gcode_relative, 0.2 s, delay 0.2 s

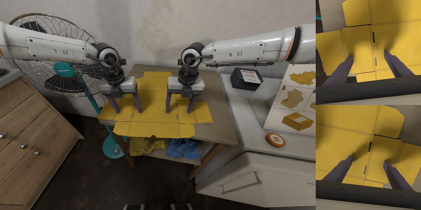R 498 -99 868, 0 6 -100, -1 -100 -6, 90. L 500 131 869, 1 -8 -100, -2 -100 8, 91. Base. Head -1 48. Camera 148 -1 1286, 67 -1 -74, -1 -100 0

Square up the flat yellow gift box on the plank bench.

T1 G91 G1 X-0.2 Y-0.6 Z4.7 A0.2 B-0.3 C0.1 S90.0
T2 G91 G1 X-0.1 Y1.0 Z6.0 A0.0 B0.0 C0.0 S91.0
